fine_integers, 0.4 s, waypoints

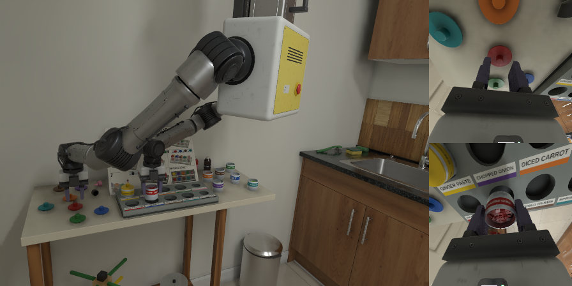R 377 118 76, -1 0 -100, -57 -83 0, 51. L 584 312 52, 0 -1 -100, -50 -87 1, 36. Base. Camera -346 858 537, 50 -83 -24, -84 -53 8
37724,11751,7554,29999,-9289,-78,5119,58439,31152,5191,30241,-8078,60,3627,0,0,0

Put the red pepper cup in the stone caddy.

41501,17976,7565,30310,-8148,-23,4731,58404,31201,4856,30340,-8036,9,3627,3,5,1
